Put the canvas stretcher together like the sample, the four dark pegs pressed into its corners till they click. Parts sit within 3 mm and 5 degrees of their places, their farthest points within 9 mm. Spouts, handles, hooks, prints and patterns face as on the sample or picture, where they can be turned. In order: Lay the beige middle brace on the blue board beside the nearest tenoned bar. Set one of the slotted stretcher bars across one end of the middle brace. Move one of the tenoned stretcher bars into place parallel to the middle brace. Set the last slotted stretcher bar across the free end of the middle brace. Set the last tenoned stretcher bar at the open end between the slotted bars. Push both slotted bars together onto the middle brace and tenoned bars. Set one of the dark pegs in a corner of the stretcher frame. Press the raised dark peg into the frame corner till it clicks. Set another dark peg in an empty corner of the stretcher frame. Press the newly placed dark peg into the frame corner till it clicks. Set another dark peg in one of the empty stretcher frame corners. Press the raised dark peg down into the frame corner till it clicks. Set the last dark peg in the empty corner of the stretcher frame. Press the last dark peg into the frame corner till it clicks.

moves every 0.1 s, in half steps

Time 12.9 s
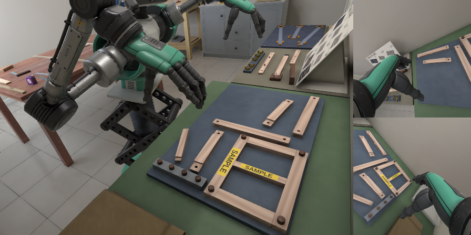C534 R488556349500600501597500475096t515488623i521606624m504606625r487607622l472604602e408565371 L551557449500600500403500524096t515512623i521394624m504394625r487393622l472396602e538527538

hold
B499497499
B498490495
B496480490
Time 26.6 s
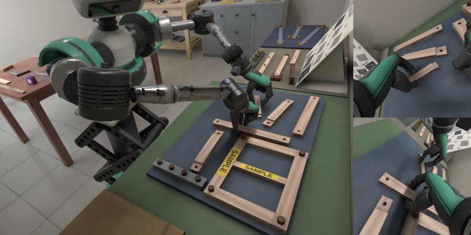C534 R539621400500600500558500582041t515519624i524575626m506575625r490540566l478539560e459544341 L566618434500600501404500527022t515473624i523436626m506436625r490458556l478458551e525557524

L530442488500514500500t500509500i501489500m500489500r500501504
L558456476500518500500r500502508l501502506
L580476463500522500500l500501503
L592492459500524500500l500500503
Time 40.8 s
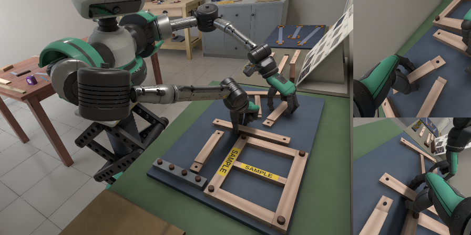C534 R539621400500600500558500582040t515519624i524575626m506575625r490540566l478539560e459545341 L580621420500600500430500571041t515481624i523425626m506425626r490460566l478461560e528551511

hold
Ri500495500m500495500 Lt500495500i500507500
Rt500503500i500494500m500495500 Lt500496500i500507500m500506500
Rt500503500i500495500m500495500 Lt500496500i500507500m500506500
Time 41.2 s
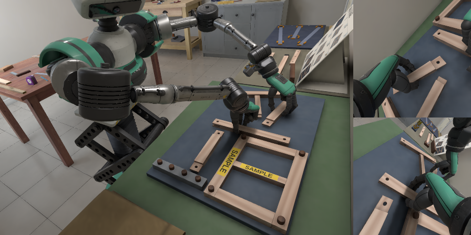C534 R539621400500600500558500582029t515524624i524568626m506568625r490540566l478539560e459545341 L580621420500600500430500571028t515476625i524433626m506433626r490460566l478461560e528551511

Ri500494500m500495500 Lt500501500i500502499m500506500
Rt500499500i500498500m501500500 Lt501494499i500505499m500502499
Rt501510498i499495498m500496498r500500499l501500499 Lt502482495i499509497m500506497r500499498l501500498
Rt502522494i498490497m500492496r500500497l501500497 Lt503471491i498513496m499510495r500500497
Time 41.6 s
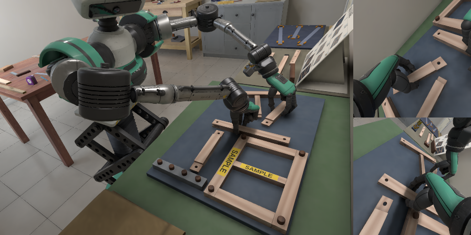C534 R539621400500600500558500582026t515524624i524565625m506566625r490540566l479539559e459545341 L580621420500600500430500571025t515475624i524435626m507435625r490460565l479461559e528551511

Rt503529490i498487495m499487494 Lt503470490i498515495m499512495l501500497
R500494500t503527491i498486496m499488495r500500497l501500497 L498492499t503470490i498516495m499513495r500500497
R500486500t502527491i498485495m499487495r500500497l501500497 L500476500t503471490r500500497l501500497
R499474502 L504454505500492500500
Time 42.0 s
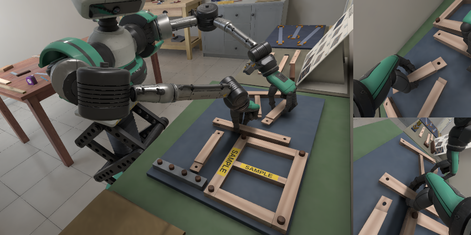C534 R539619400500600500558500582024t515526624i523565625m506566625r490540562l479539555e459544341 L580619420500600500429500571024t514474624i524436626m506435625r490460561l479461556e528550512

R499464502r500500497l500500498 L510432511500482500500r500500497l500500498e495464509
R498460499r500500497l500500498 L524432526500472500500m499513494l500500498
R498466499 L544450547500466500500
R500480500 L560476563500462500500t504471490r500499498l500499498
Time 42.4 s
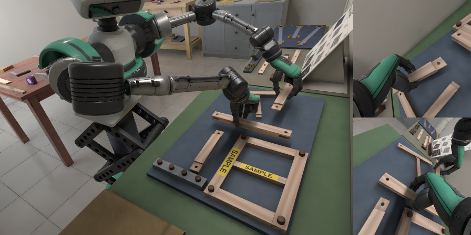C534 R538613400500600500558500582024t515526624i523565625m506565625r491540559l479539553e457541341 L585608425500600500418500557024t514474624i524436626m506435625r490460559l479461554e527544514

Rr500501498l500501499 L567490567500462500500
L567498567500462500500e499496506
R500498500 L565498564500464500500r500499499l500499499
Rr499501499l500501499 L554496555501472498500
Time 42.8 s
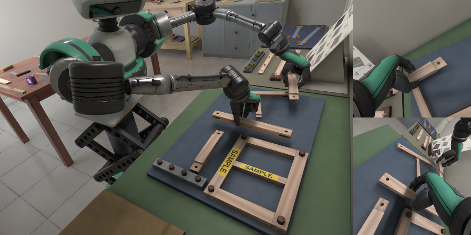C534 R539612400500600500557500582024t515526624i523565625m506565625r491541557l479540552e457541341 L601606441500600499405500531024t515474624i524436626m506435625r490459557l479459552e526544516

L538498541501484498500
L524500526r499499499l500499499
Rr500502499l500501499
hold
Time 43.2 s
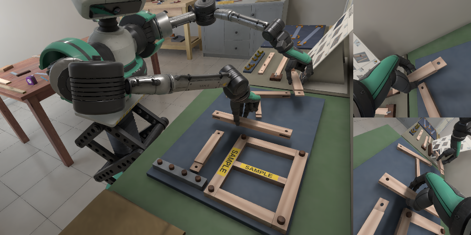C534 R539612400500600500557500582024t515526624i523565625m506565625r490542556l478541551e457541341 L605607445500600500404500527024t515474624i524436626m506435625r490458556l478458551e526545517

hold
hold
hold
hold
L498498499
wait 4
R498498499 L499498497 B500501500
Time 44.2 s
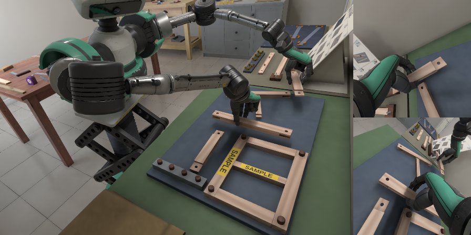C534 R539612400500600500557500582024t515526624i523565625m506565625r490543556l478542551e457541341 L605606445500600500404500527024t515474624i524436626m506435625r490458556l478458551e526545517

R496498495 L497498494 B500503500
R495498492 L495498492 B500504500
R496500491 L495500492 B500505500
R494500490 L494500490 B500506500
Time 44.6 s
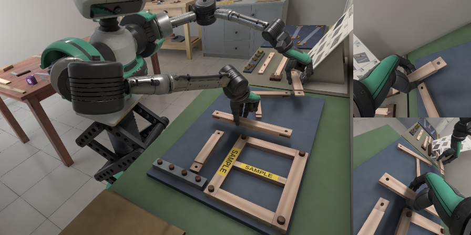C534 R539612400500600500557500582024t515526624i523565625m506565625r490543556l478542551e457541341 L605606445500600500404500527024t515474624i524436626m506435625r490458556l478458551e527545517

R492498486 L493498484 B500508500
R491498483 L491498483 B500509500
R492498482 L490498482 B501511500
R491500481 L491500481i497517494m500513495r500499499 B501512500
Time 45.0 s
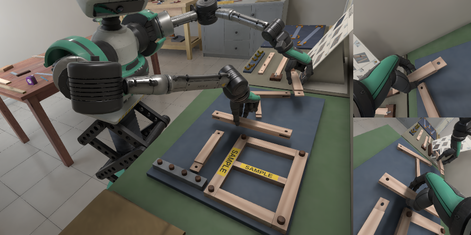C534 R538612400500600500557500582024t515526624i523565625m506565625r490543556l478542551e456541343 L604606445500600500404500527024t515474624i524436626m506435625r490458556l478458551e529545519

R490498478 L490500478 B500512500
R489500475 L488500477e503494483 B500513500
R486498473 L486496473e502490480 B500514500
R486498473 L488496472 B500515499
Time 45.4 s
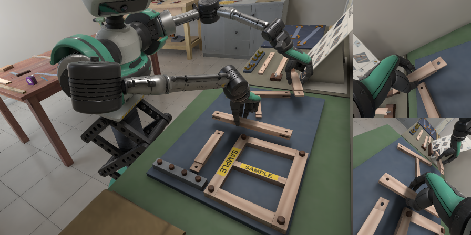C534 R538612400500600500557500582024t515526624i523565625m506565625r490543556l478542551e454542345 L605606445501600500404501527024t515474624i524436626m506435625r490457556l478458551e532544521

R488498472 L487500474 B500516499
R487498471 L486500473 B501516500
R485500470 L485500470 B501517500
R486500469t501527491m500488496 L486500469 B501517500
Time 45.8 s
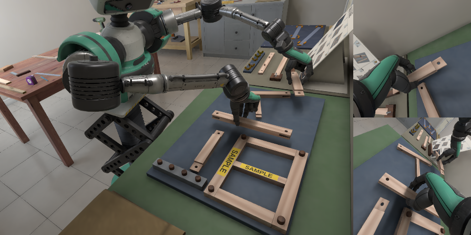C534 R538612400500600500557500582024t515526624i523565625m506565625r490543556l478542551e452543349 L605606445500600500404501527024t515474624i524436626m506435625r490457556l478458551e535544523

R485500466 L484498468 B500518500
R484498468 L484498468 B500517500
R484498468 L484498468 B500518500
R486498469 L484498468 B501518500
